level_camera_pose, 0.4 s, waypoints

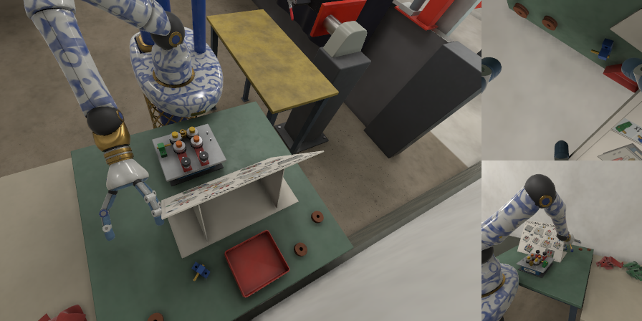R -165 562 156, 39 48 -78, 89 2 45, 130, tips 0 -73 147, 63 37 147, -63 36 147. Base. Camera 725, 10 85 52, 99 -12 0
R459640289539548422589502545130t500500500i500500500m500500500 B500500500

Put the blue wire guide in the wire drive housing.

R471640295539548422589502545130t500499500m500501500
